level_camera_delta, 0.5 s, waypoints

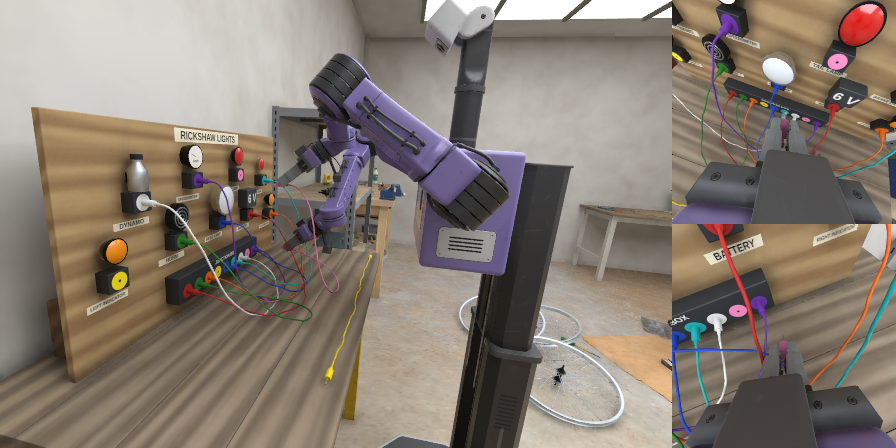R -142 333 1081, -69 64 33, 43 0 90, 12. L -147 96 947, -77 64 0, 1 1 100, 12. Base. Camera 435, 1 22 97, 100 -6 0

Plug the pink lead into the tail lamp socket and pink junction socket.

R418513464500473500488 L411486572501522501488 B501500500
